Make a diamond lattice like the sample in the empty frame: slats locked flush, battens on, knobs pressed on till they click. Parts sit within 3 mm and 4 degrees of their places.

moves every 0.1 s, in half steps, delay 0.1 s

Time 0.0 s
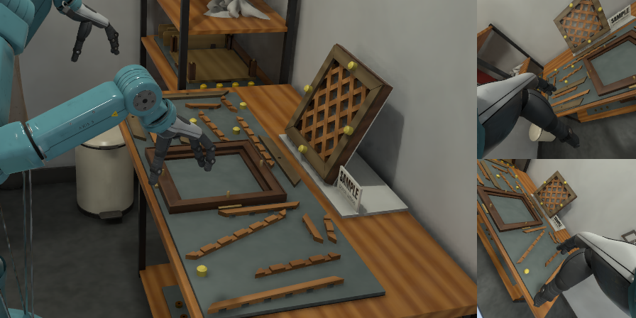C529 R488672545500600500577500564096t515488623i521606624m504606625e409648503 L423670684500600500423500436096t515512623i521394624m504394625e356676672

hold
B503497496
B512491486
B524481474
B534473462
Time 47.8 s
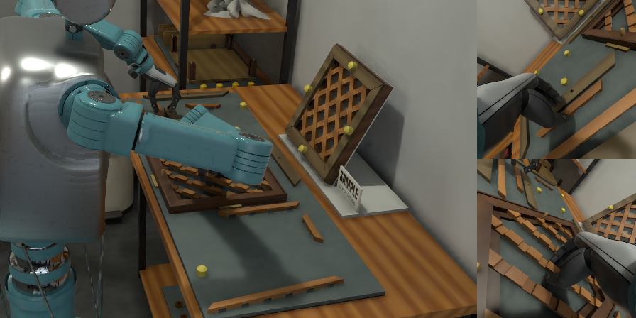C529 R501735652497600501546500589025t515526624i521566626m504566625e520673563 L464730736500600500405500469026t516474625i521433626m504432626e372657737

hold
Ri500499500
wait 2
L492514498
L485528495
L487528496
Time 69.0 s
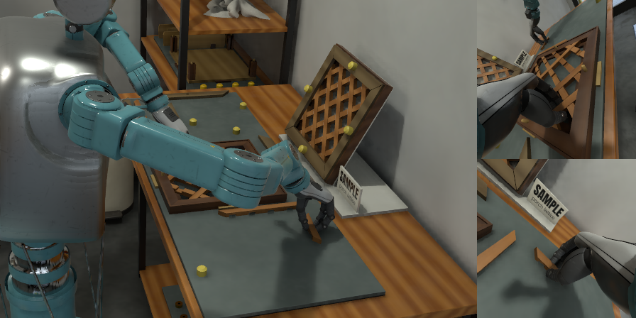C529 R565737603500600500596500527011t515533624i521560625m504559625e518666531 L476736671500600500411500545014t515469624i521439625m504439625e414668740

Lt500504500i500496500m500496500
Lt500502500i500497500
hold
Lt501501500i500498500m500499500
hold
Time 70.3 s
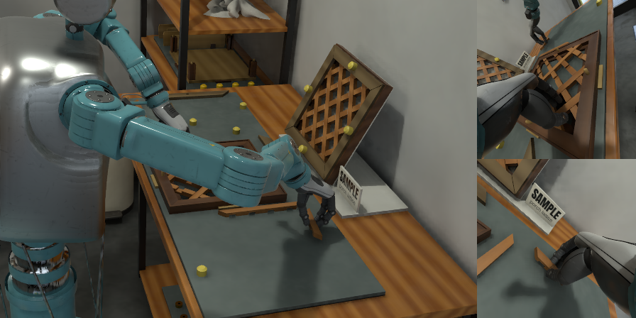C529 R565733603500600500596500527011t515533624i521560625m504559625e517664530 L476731671500600500411500545024t515473624i521433625m504433625e413665741

R483458521500464500500e497474488 L508466566
R474476532500444500500e498478490 L509488602500496500500
R468488538500434500500 L497498621500478500500
R466496539500432500500 L486500622500458500500
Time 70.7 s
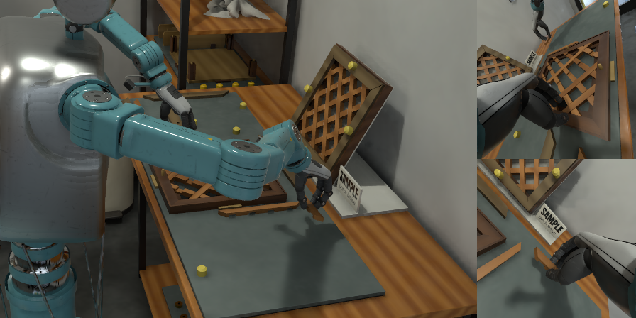C529 R561724608500600500587500550011t515533624i521560625m504559625e517659528 L477723684500600500410500544025t515473624i521433625m504433625e403659742

R466500539500432500500 L468500618500446500500
R467500540499432502500 L451500612500442500500
R467500540500432500500 L434500604502442501500
R468500538502432501500 L423500594502444501500
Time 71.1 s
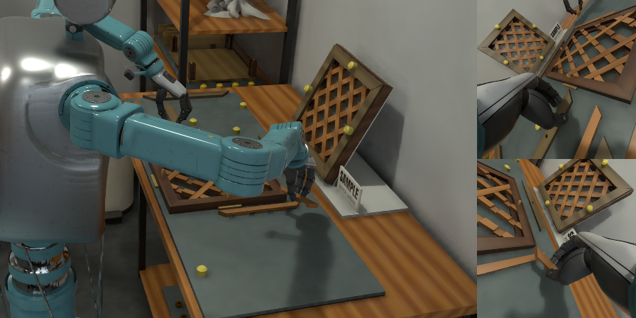C529 R554723616500600499552501585011t515533624i521560625m504559625e518658529 L471723709500600499400500509025t515473624i521433625m504433625e382658740

R468502538500432500500e505508518 L417508580502448501500e402496459
R466500539500432500500e512516544 L421516562500456500500e416500457
R467500542500432500500e512520553 L451526536500474500500
R467500540500432500500 L480530513502490501500
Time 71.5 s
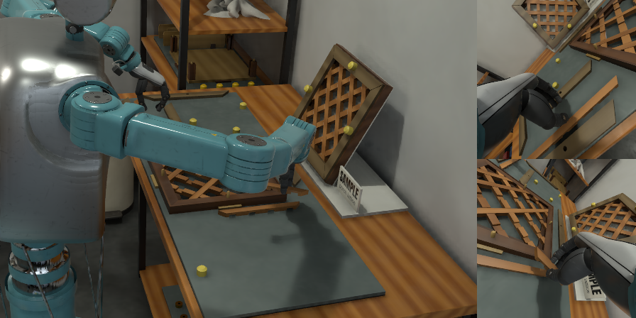C529 R546723625500600500499500600011t515533624i521560625m504559625e521662539 L453725728501600499405500469025t515473624i521433625m504433625e360656731

R468502538500432500500 L496524503
R466500539500432500500 L502512501500500500500
R466500539500432500500 L500506500
R467500540498432499500
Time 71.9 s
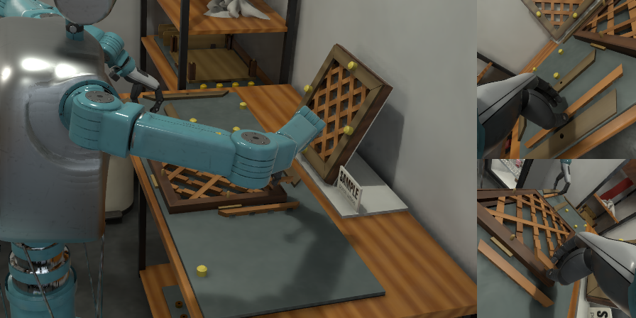C529 R539723634500600500451500587011t515533624i521560625m504559625e522666554 L452730729500600500405500467025t515473624i521433625m504433625e360657732

R467502540498432499500e496502596
R468506538500436500500e490500595
R475520528500450500500e487508578
R482534518500466500500e486516556
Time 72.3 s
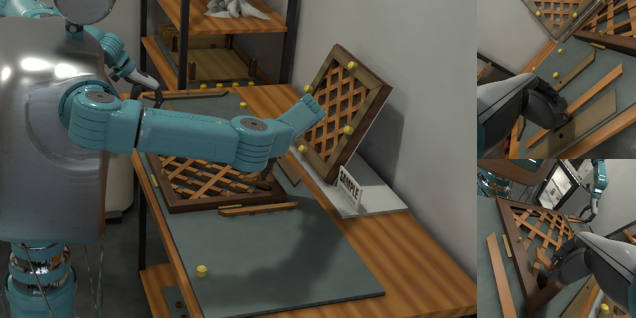C529 R533724641500600500419500559011t515533624i521560625m504559625e521667569 L452730729500600500405500468025t515473624i521433625m504433625e360657732

R492532507498484499500e490514531
R498520504
R502510501501500498500t500513496
R502506501
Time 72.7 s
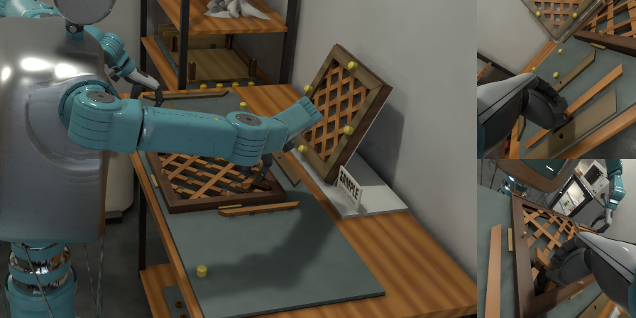C529 R531729643500600500411500545011t515533624i521560625m504559625e519669577 L452730729500600500405500468025t515473624i521433625m504433625e360657732

hold
hold
hold
R499506497504492497500
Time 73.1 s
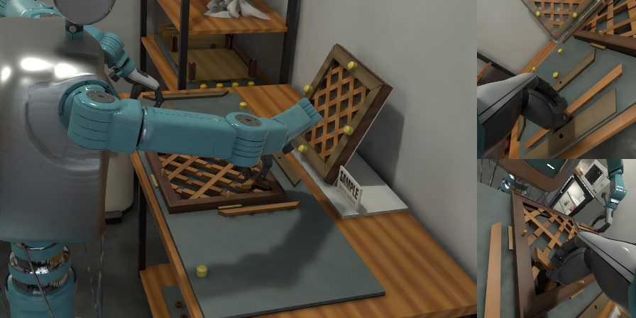C529 R531730643500600500411500545011t515533624i521560625m504559625e519670577 L452730729500600500405500468025t515473624i521433625m504433625e360657732

R499512497507486495500
R499512497506490496500
R500510500
R503508499
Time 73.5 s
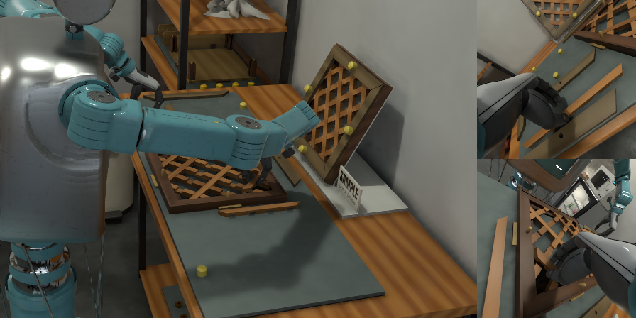C529 R531732643502600504408501539011t515533624i521560625m504559625e519671576 L452730729500600500405500468025t515473624i521433625m504433625e360657732

hold
R503502499
R505502498
R504504497
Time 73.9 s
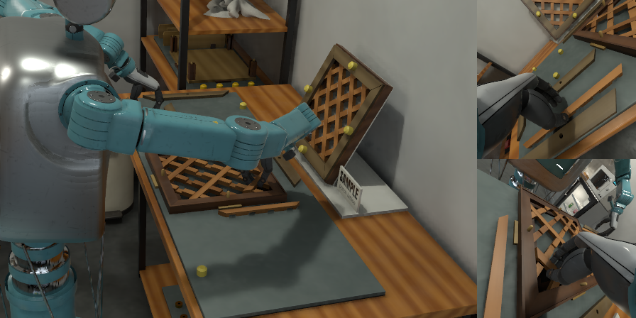C529 R531733643502600504408501539011t515533624i521560625m504559625e518671577 L452730729500600500405500468025t515473624i521433625m504433625e360657732

R503506499
R500508500
R499508502
R500508500
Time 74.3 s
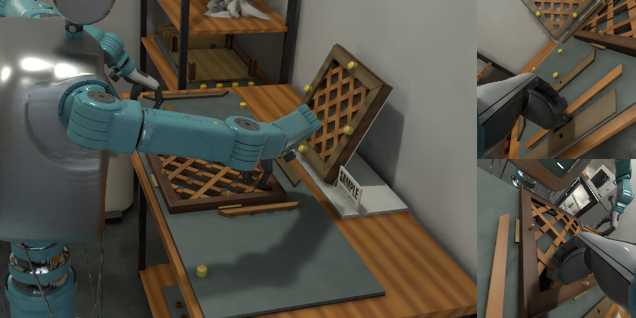C529 R532734643502600504408501539011t515534624i521560625m504560625e518672577 L452730729500600500405500468025t515473624i521433625m504433625e360657732

R500508500t500509497i500495498m501495498
Rt500503499i500498499m500498499
Rt500499500i500501500m500501500
Rt500499500i500502500m500502500
Rt500499500i500502500m500502500
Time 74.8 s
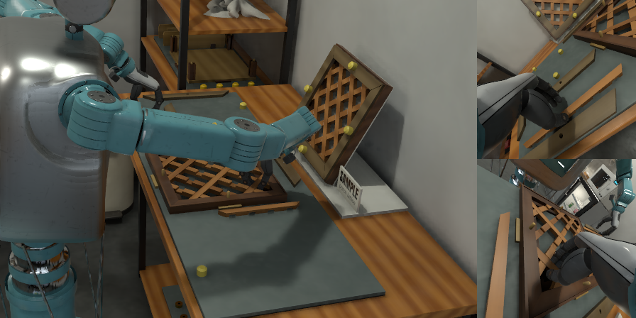C529 R532735643502600504408501539014t515532624i521561625m504560625e518673577 L452730729500600500405500468025t515473624i521433625m504433625e360657732

Rt500498500i500503500m500503500
Rt500495500i500505501m500506500
Ri500505501m500505500
hold
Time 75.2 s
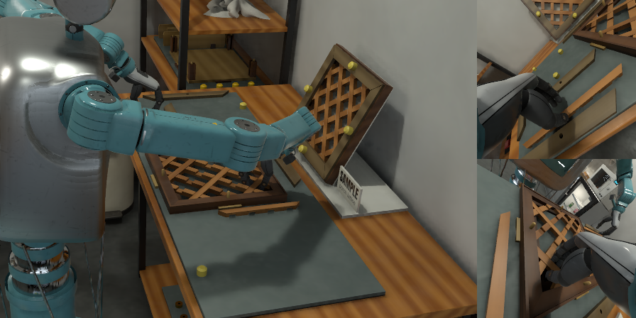C529 R532736643502600504408501539019t515530624i521565625m504564625e518673577 L452730729500600500405500468025t515473624i521433625m504433625e360657732

hold
Ri500501500
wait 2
L508516502
L513530504
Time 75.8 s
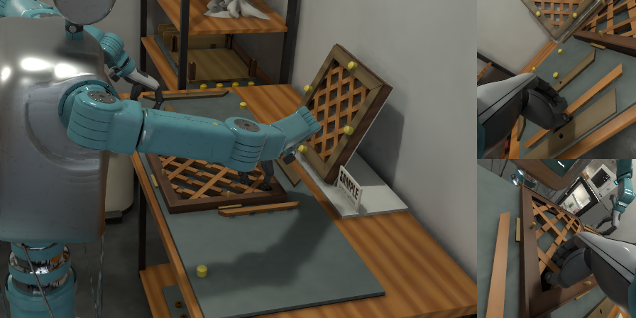C529 R532736643502600504408501539026t515527624i521568625m504567625e518673577 L452730729500600500405500467025t515473624i521433625m504433625e360657732

L510530503
L504520502
hold
Ri500499500 L502502501
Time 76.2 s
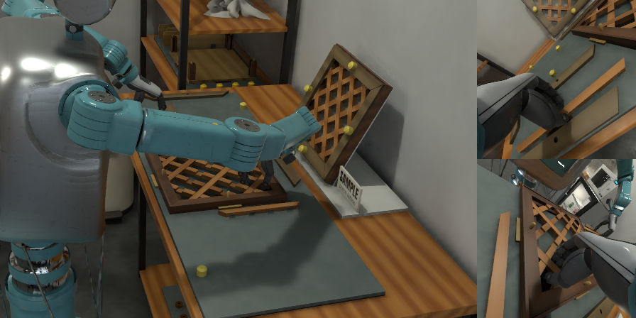C529 R532736643502600504408501539026t515527624i521568625m504567625e518673577 L453735729500600500405500468025t515473624i521433625m504433625e365657734

L505500503
L509500504
L512500503
L512498503
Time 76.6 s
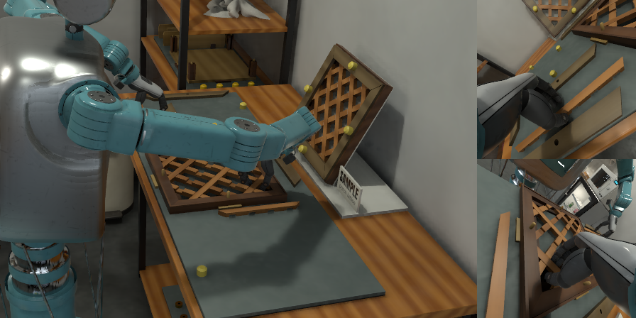C529 R532736643502600504408501539025t515527624i521567625m504567625e518673577 L455736730500600500405500468025t515473624i521433625m504433625e366657735

L508494502
L502488501
L492484498
L485484495
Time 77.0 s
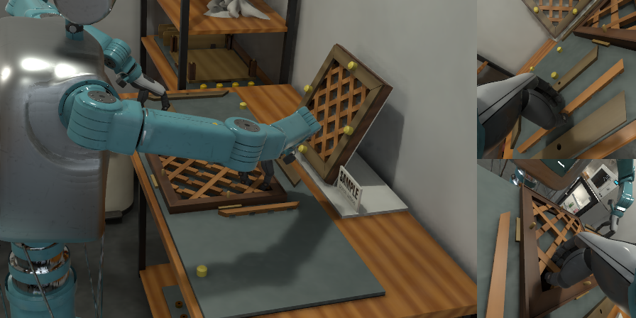C529 R532736643502600504408501539025t515527624i521567625m504567625e518673577 L456734730500600500405500468025t515473624i521433625m504433625e367657735

L489484495
L495486497
L500490500
hold
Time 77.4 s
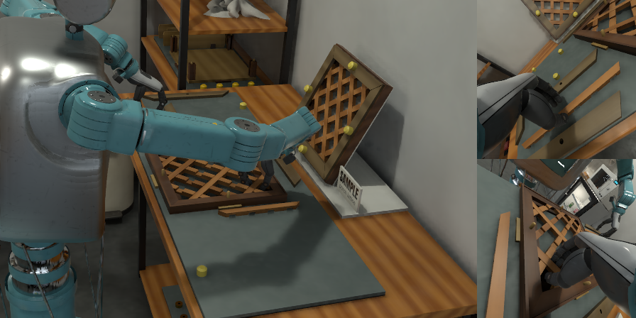C529 R532736643502600504408501539025t515527624i521567625m504567625e518673577 L454731729500600500405500468025t515473624i521433625m504433625e363657733

hold
hold
L502512501500498500500
L502524501
L502530501500498500500
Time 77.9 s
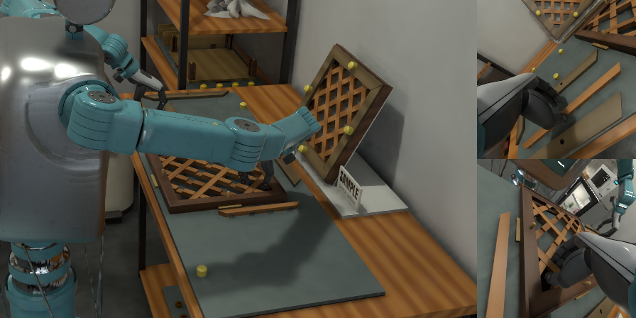C529 R532736643502600504408501539025t515527624i521567625m504567625e518673577 L454732729500600500406500467025t515473624i521433625m504433625e365657734

L500526500t500498500i500502500m500502500
L500518500t500496500i500504500m500504500
L500510500i500504500m500504500
Lt500497500i500504500m500504500
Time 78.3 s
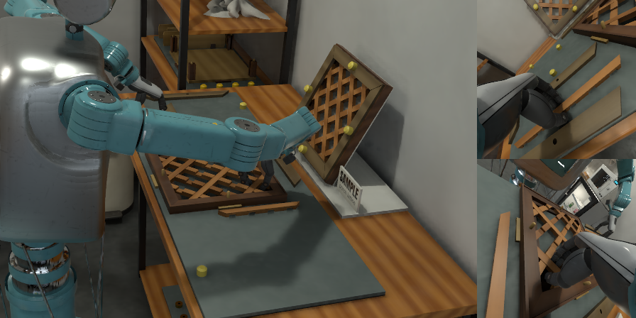C529 R532736643502600504408501539025t515527624i521567625m504567625e518673577 L454737730500600500406500466020t515471624i521435625m504436625e367657735

Lt500497500i500504500m500504500
Li500504500m500504500
Lt500497500i500505500m500504500
Lt500501500i500501500m499500500
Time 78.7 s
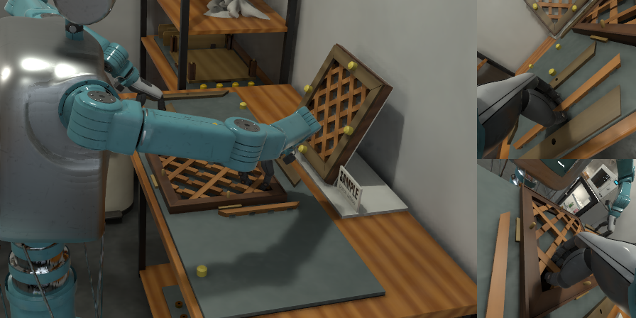C529 R532736643502600504408501539025t515527624i521567625m504567625e518673577 L454737730500600500406500466014t515469624i521440625m504440625e367657735

Lt500496499i500502499m500501499
Lt501490497i500505498m500502499
Lt501487496i500507497m500504498
R500496500 L500496500
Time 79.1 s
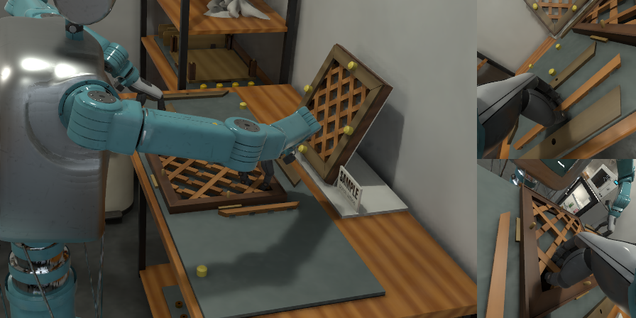C529 R532736643502600504408501539025t515527624i521567625m504567625e518673577 L454737730500600500406500466012t516468624i521441625m504440625e367657735

R500478500496500503500 L500478500i499508498
R500458500491502505500 L503456499m500504499
R502446492494510504500 L506442496500502500500
R504446478497524501500e521470443 L514442489500504500500i500508497
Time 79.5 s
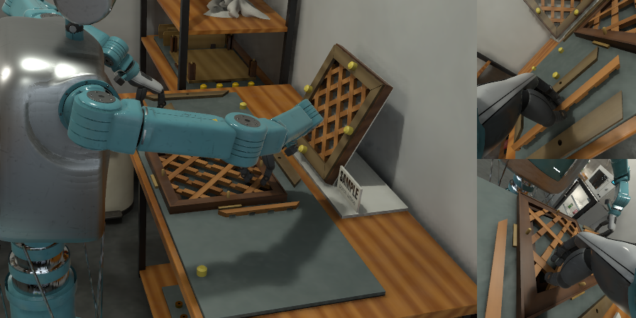C529 R532730643500600500409500540025t515527624i521567625m504567625e518671578 L455731729500600500406500466011t516467624i521441626m504440625e365657734

R507464457500544500500e524478400 L548458465500514500500
R508484442500558500500e515488376 L582478440500524500500
R509498435501566503500e504494371 L599492423499530502500
R507502435501566503500e493492377 L596498415500532500500
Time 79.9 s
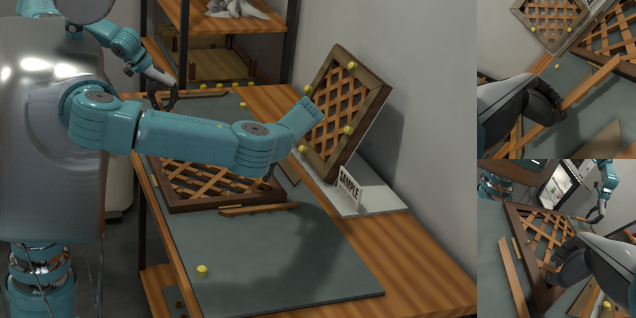C529 R533723633501600499427501569025t515527624i521567625m504567625e522666560 L467723721500600500402500478011t516467624i521441625m504441625e373657738

R506506436502566501500e486492387 L591500408500534500500e630498521
R505512443502560501500e480492404 L585500401500536500500
R505524462502540501500 L577498395500536500500
R502530486 L566500390501536498500
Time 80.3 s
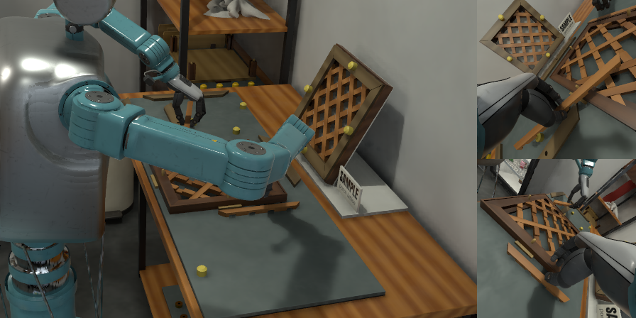C529 R535725620500600500465500594025t515527624i521567625m504567625e520664536 L486723700499600500400499504011t516467624i521441625m504441625e400657743

R499526497499504502500 L554502384499536497500
R500516500 L545500380498536499500e609502468
L532498378500536500500e602498463
L523500384500534500500e592502458
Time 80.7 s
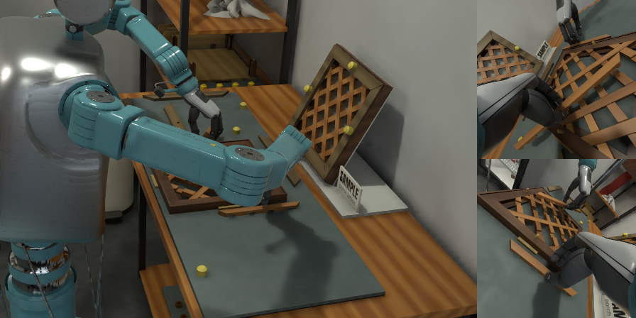C529 R535730620500600500469500595025t515527624i521567625m504567625e518666533 L497723675500600500405500530011t516467624i521441625m504441625e425658738

L513518413498524499500e564516464
L506532447498514499500e539524474
L502532477
L501522494
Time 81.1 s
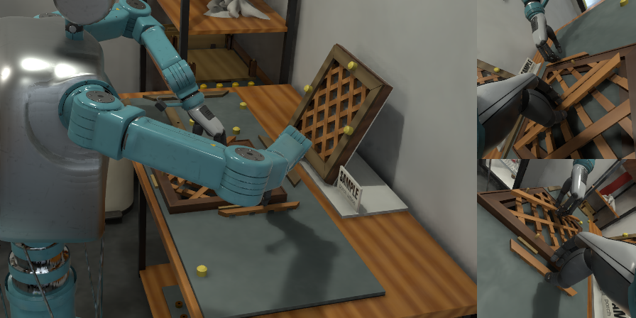C529 R535730620500600500469500595025t515527624i521567625m504567625e519666534 L500728659499600500411499545011t516467624i521441625m504441625e441661730

L500512500
L499506502
hold
hold
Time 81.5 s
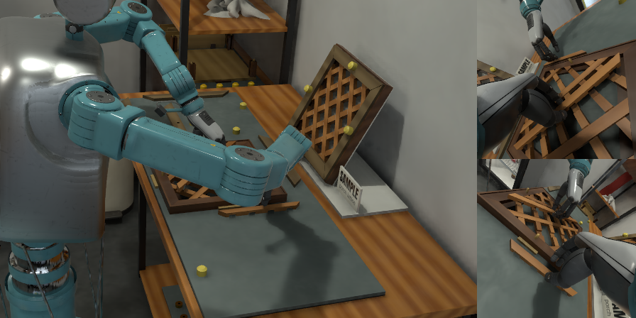C529 R535730619500600500469500595025t515527624i521567625m504567625e519666534 L500730659500600500411500545011t516467624i521441625m504441625e441662730

L500500500
hold
L500502500
L500506500501502498500
L500510500504504497500
L499510502
L499510502
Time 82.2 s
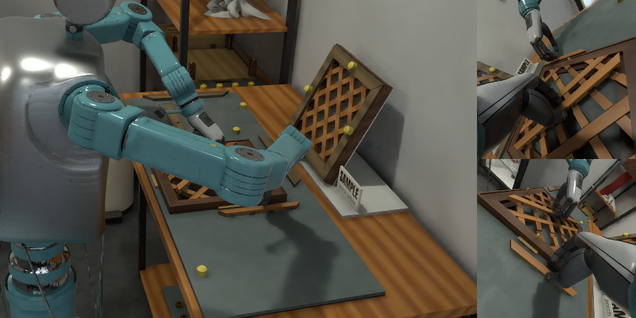C529 R535730619500600500469500595025t515527624i521567625m504567625e519666534 L500731659501600501411500546011t516467624i521441625m504441625e441663730

L497508501
L495506502
L492502503
L494502504
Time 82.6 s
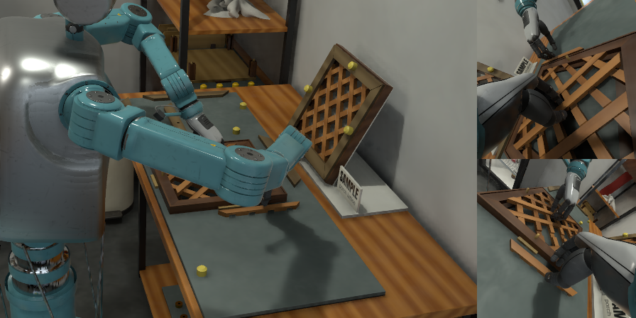C529 R535730619500600500469500595025t515527624i521567625m504567625e519666534 L499733659501600502411500546011t516467624i521441625m504441625e440664730

L496504503
L499506502
L500506500
L500506500
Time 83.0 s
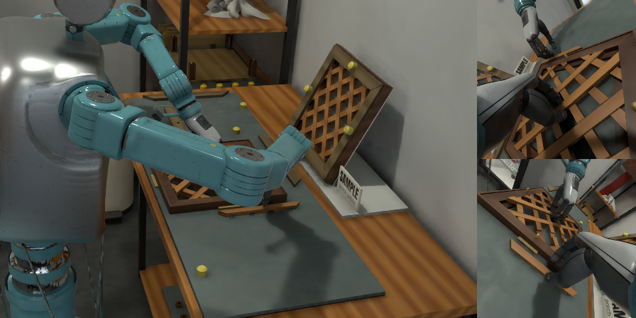C529 R535730619500600500469500595025t515527624i521567625m504567625e519666534 L499734660501600501411500546011t516467624i521441625m504441625e440665730

L500508500
L500508500t500492498i499506498
Lt500497499i500502499m500501499
Lt500501500i500499500m500499500
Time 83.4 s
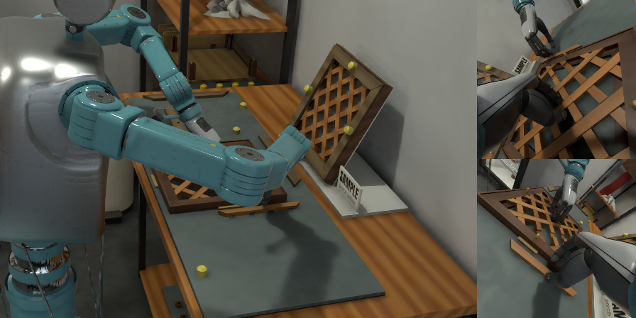C529 R535730619500600500469500595025t515527624i521567625m504567625e519666534 L499735660501600501411500546011t516467624i521441625m504441625e440666730

Lt500501500i500498500m500498500
Lt500501500i500498500m500498500
Lt500502500i500498500m500497500
Lt500504500i500496500m500496500
Li500496500m500496500
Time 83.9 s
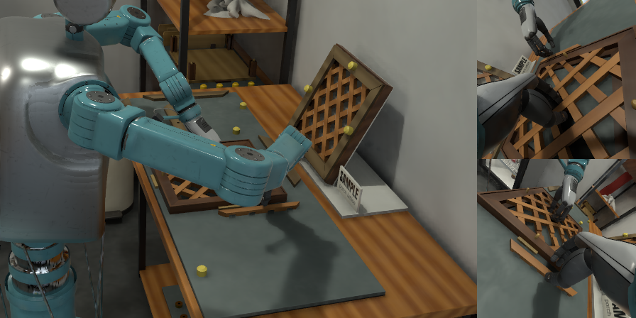C529 R535730619500600500469500595025t515527624i521567625m504567625e519666534 L499736660501600502411500546017t515470624i521438625m504437625e440666730

Lt500501500i500496500m500496500
Lt500501500
hold
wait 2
R502514492
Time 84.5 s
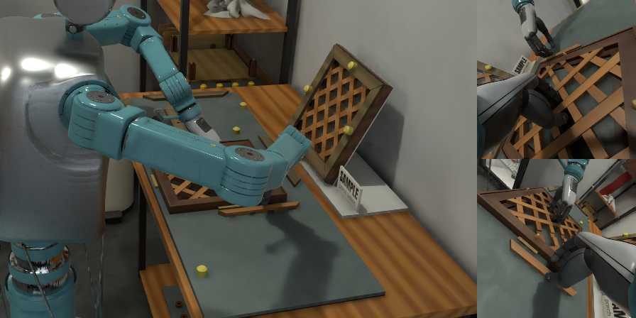C529 R535730619500600500469500595025t515527624i521567625m504567625e519666534 L499736660501600501411500546025t515473624i521433625m504433625e440666730

R504528487
R503528488
R500520496
R500510500
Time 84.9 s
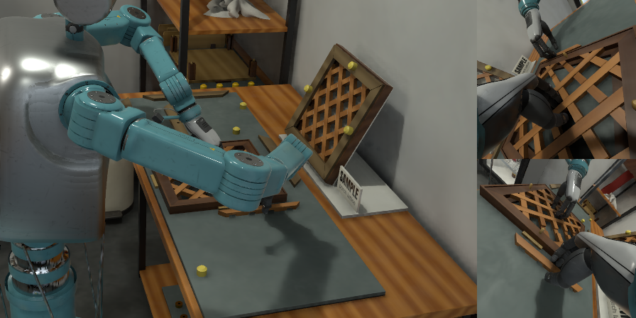C529 R535734617500600500469500595025t515527624i521567625m504567625e518668533 L499736660501600501411500546025t515473624i521433625m504433625e440666730

R500504500
R500504496
R502504492
R503502488m500501500
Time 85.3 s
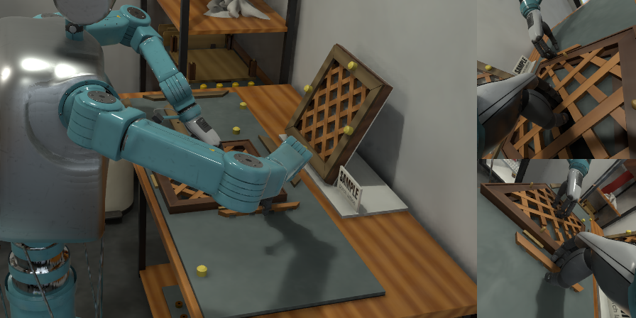C529 R535735617500600501469499595025t515527624i521567625m504567625e518669532 L499735660501600501411500546025t515473624i521433625m504433625e440666730

R504502487
R504502487
R503502488m500501501
R502496492
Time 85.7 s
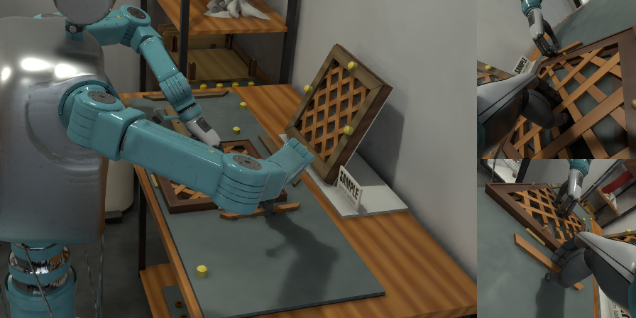C529 R536735615500600500469500595026t515527624i521567625m504568625e517669531 L499735660501600501411500546025t515473624i521433625m504433625e440666730

R499490497
R498486508
R497484516m500499500
R496486513
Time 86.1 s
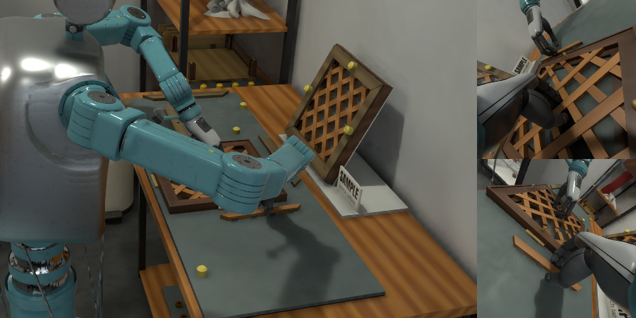C529 R536733615500600500469500595026t515527624i521567625m504569626e517668530 L499735660501600501411500546025t515473624i521433625m504433625e440666730

R497486505
R500490500
hold
hold
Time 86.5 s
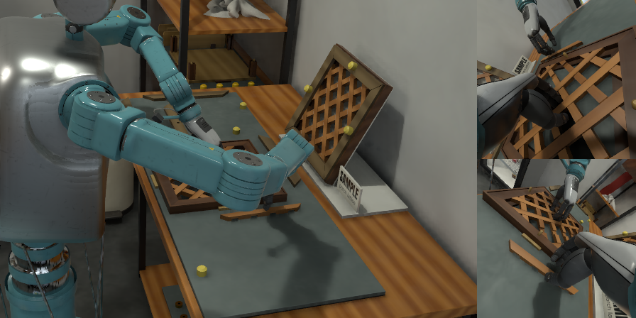C529 R536731616500600500469500595026t515527624i521567625m504568626e518667531 L499735660501600502411500546025t515473624i521433625m504433625e440666730

R500512500500494500500e502498505
R500524500500490500500
R500528500
R498526499t501502500i500497500m500496499
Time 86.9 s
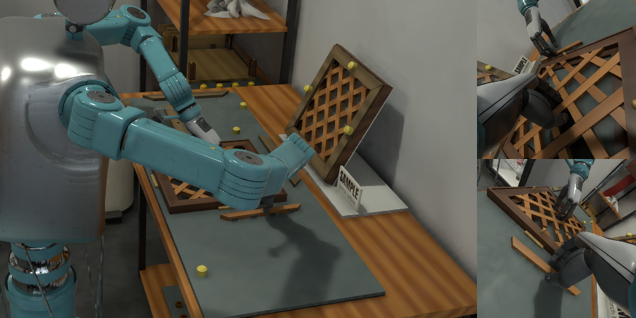C529 R536734616500600500465500594026t515527624i521567625m504568626e518667532 L499735660501600501411500546025t515473624i521433625m504433625e440666730

R500518500t501504500i500495500m500494499
R499510502t500504500i500495500m500494500
R500504500t500504500i500495500m500495500
R500502500t500503500i500495500m500495500
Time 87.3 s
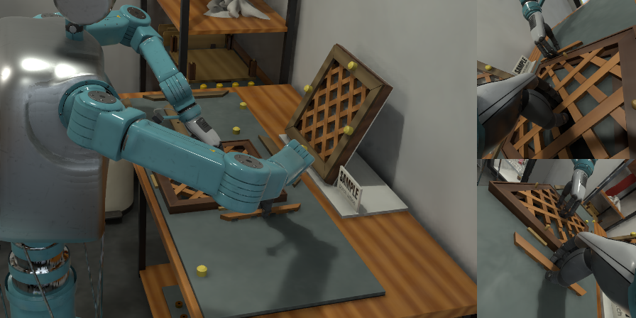C529 R535737616500600500465500594017t515530624i521562626m504562625e518670533 L499735660501600501411500546025t515473624i521433625m504433625e440666730

Rt500504500i500494500m500495500
Rt500501500i500499500m500499500
Rt500506498i499497498m500499499
Rt501511496i499494497m500498498
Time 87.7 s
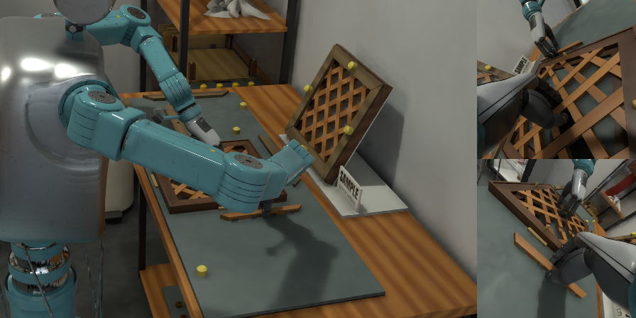C529 R535737616500600500465500594013t515531625i521559626m504559626e518670533 L499735660501600501411500546025t515473624i521433625m504433625e440666730

Rt501514496i499492497m500496498
Rt501512496
R500496500 L500496500
R500478500 L500478500499500502500
